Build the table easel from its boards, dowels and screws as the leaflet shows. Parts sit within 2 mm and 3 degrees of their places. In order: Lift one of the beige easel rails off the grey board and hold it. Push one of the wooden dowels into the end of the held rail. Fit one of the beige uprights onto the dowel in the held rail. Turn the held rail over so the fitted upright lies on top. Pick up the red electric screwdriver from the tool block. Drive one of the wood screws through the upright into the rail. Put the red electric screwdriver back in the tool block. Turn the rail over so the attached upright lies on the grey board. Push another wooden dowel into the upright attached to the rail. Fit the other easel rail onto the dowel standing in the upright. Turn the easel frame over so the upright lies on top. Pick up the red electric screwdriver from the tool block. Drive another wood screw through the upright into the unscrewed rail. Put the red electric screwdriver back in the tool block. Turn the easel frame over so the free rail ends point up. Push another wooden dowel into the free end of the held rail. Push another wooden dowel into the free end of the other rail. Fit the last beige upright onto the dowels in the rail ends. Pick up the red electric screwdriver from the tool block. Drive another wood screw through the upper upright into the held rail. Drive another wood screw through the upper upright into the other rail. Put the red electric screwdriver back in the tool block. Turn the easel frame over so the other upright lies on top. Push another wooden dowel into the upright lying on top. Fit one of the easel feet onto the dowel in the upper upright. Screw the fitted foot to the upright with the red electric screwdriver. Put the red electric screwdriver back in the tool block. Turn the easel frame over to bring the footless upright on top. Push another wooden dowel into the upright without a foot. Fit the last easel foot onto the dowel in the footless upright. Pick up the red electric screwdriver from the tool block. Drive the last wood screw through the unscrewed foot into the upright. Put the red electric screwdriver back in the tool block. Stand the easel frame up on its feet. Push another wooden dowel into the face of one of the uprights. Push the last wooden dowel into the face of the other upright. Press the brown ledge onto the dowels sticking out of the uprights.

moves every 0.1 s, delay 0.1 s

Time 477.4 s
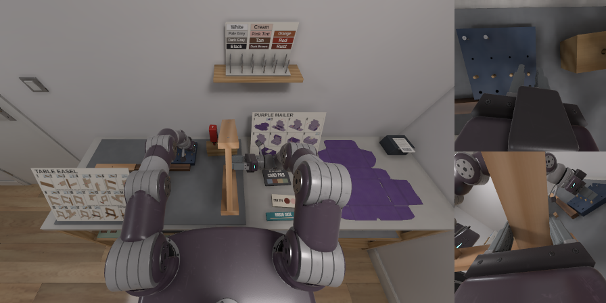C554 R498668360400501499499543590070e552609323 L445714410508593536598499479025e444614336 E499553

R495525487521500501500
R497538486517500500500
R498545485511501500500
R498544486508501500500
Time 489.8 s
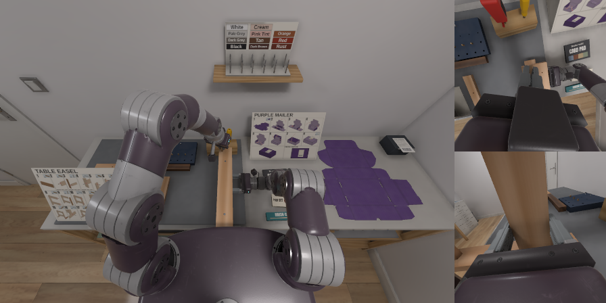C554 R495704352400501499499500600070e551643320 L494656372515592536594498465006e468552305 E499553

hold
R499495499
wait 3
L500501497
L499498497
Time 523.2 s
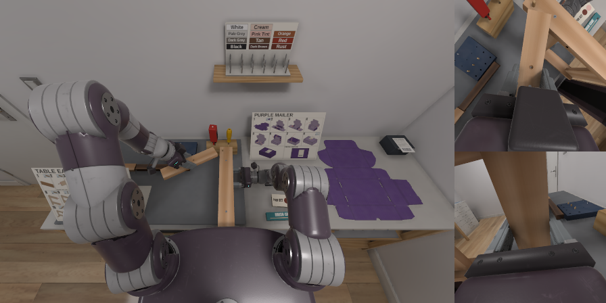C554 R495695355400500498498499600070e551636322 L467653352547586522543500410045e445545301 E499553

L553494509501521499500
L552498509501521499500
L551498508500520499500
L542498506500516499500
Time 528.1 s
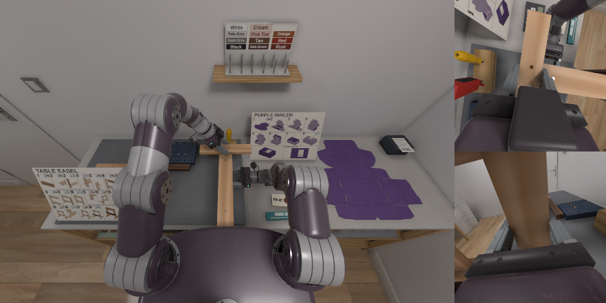C554 R494695356400501498498499600070e550636323 L499662374555584500502499400044e459566324 E499553

hold
hold
L499505498
L500500498499500502519
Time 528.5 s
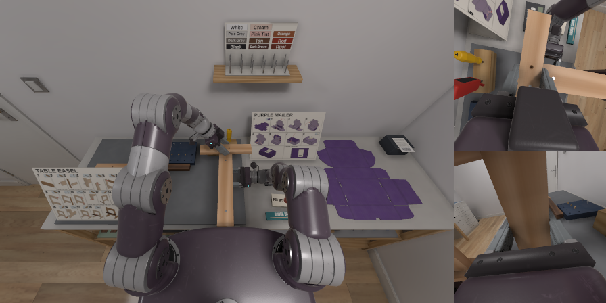C554 R494695356400501498498499600070e550636323 L499662374555584500502499400044e460565324 E499553

L500499498
L499498498
hold
L499497498
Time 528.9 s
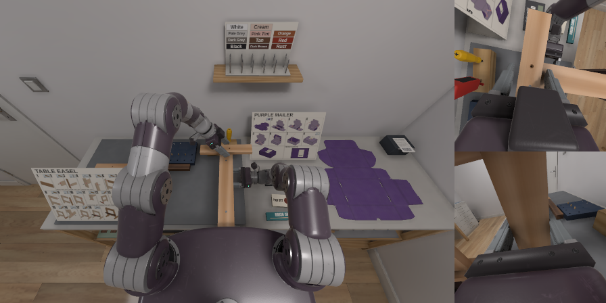C554 R495695355400500498498499600070e551636322 L499662373554584499502498400063e460565322 E499553

L500490499
L501482499500500499500
L506477501501496496500
L513474504502492491500
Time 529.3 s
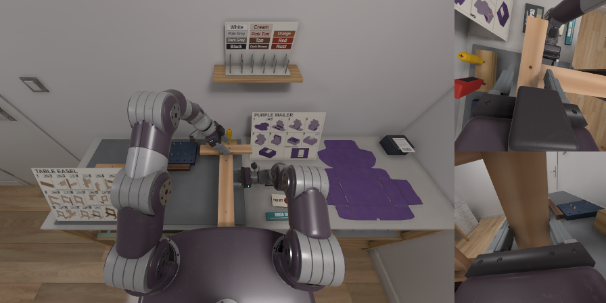C554 R495695355400500498498499600070e551636322 L501655373556583501505498400063e460561320 E499553

L522477507502487485500
L527481512503482482500
L528484516504479482500
L527486519504477483503
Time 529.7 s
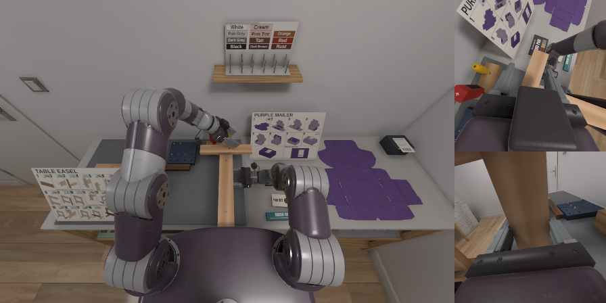C554 R495695355400500498498499600070e551636322 L510647378570570517525499403063e460559317 E499553

L522488525505475485500
L516491530505474488500
L506495534504473491500
L496499535503472492500
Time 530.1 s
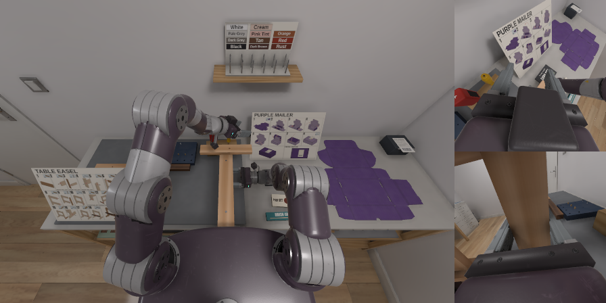C554 R495695355400500498498499600070e550636322 L519643392567552552563496423066e467560317 E499553

L486504532500472494500
L479508529498471495500
L476511524496472495500
L473514519494473496503
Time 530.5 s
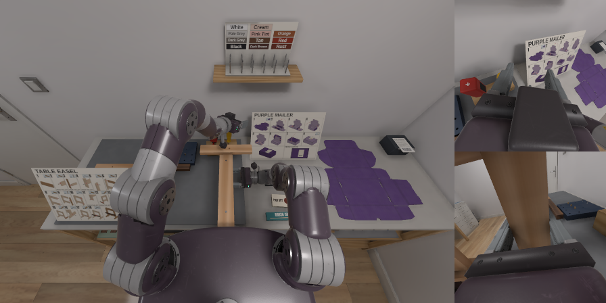C554 R495695355400500498498499600070e551636322 L511646406545549575589488455066e471565318 E499553

L469518514489476499500
L466521509483479501500
L464524505478484503500
L465527501474488503500
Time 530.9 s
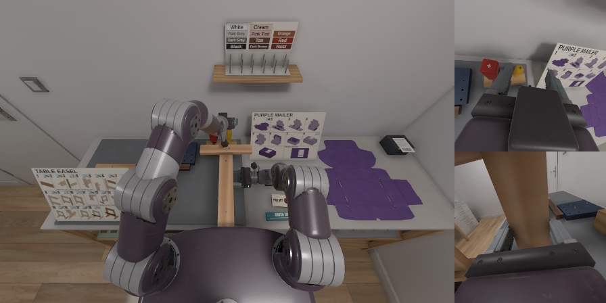C554 R495695355400500499499499600070e550636322 L497656410521568571598482488069e470568321 E499553

L464529499474490504500
L463530500477491506500
L467525501486495510503
L477516502496500513500
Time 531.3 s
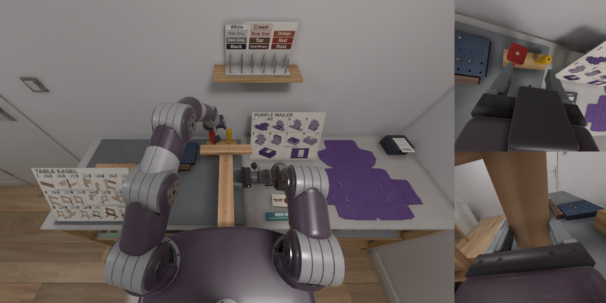C554 R495695355400500499499499600070e551636321 L483668411507588547599490505071e467576327 E499553

L486509501500501510500
L494503500501501505500
hold
hold
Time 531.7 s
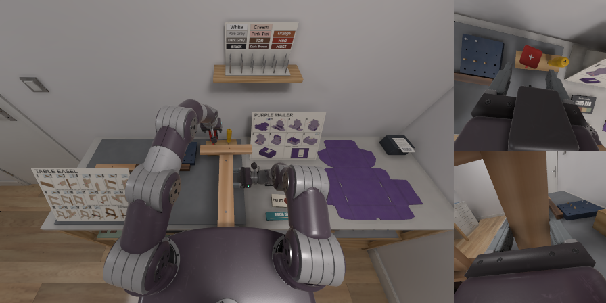C554 R495695355400500499499499600070e551636322 L479671411499588547600499503072e467578329 E499553

hold
hold
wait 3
L499502507500504500500
L500505516500509500500
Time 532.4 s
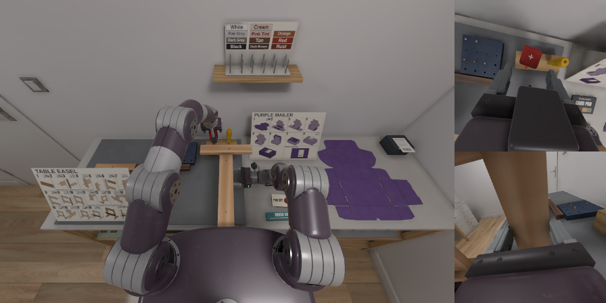C554 R495695355400500499499499600070e551636322 L479671411499588547600499503072e467578329 E499553

L500509523501512500500
L500511525501513500500
L500516517501509500500
L500521506501504499500
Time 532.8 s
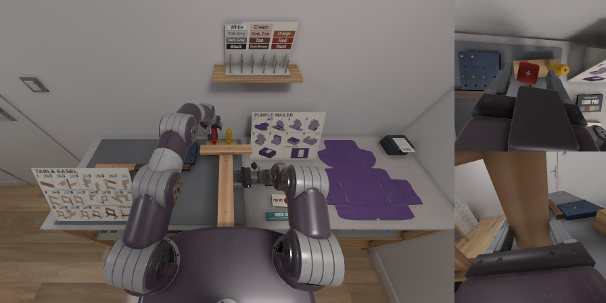C554 R495695355400501499499499600070e551635322 L480676422507588546599500485072e464593334 E499553

L499524501
L499523499
L499519499
L499513499
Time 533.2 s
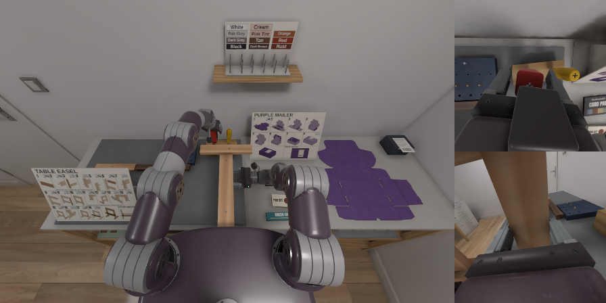C554 R495695355400500499499499600070e551636322 L480686423509588546599499483072e464601336 E499553

L499507498
L500503498
hold
hold
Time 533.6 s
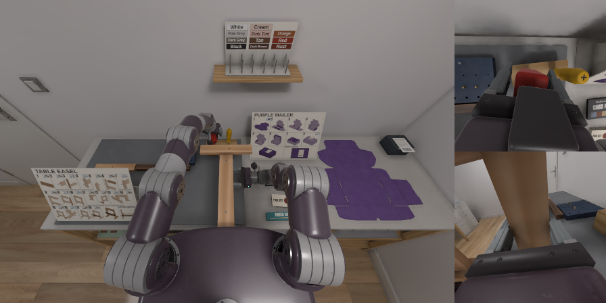C554 R495695355400500499499499600070e551636322 L480690423509588547599499483072e464603336 E499553

L499499499500500500460
L499499499500500500460
L499499499500500500460
L499499498500500500490
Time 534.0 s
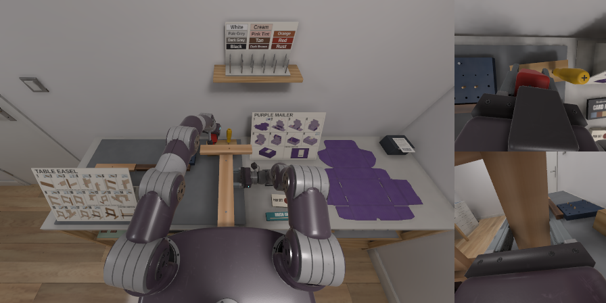C554 R495695355400500499499499600070e551636322 L480690423509588546599499483046e464604336 E499553

L499499498500500500490
L499499498500500500490
hold
hold
hold
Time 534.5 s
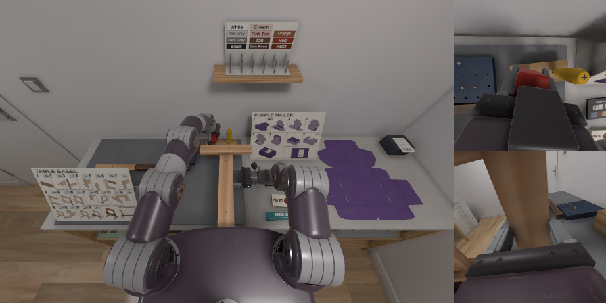C554 R495695355400500499499499600070e551636322 L480690423509588547599499483046e464603336 E499553

hold
hold
L499487498
L499475498
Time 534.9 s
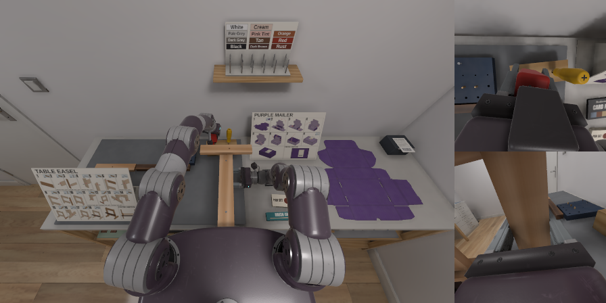C554 R495695355400500499499499600070e551636321 L480688423509588546599499483046e464602336 E499553

L499462499
L499457498
L499461498
L499470499
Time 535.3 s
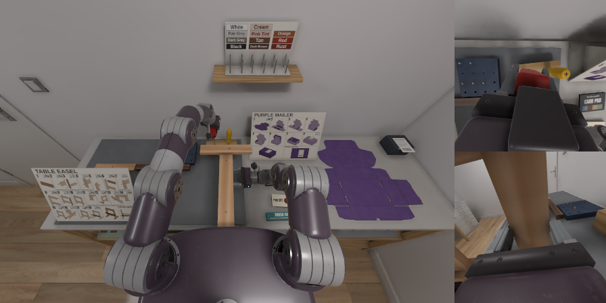C554 R495695355400500499499499600070e551636322 L480672423509588547599499483046e464590334 E499553

L499482499
L500490499
hold
hold
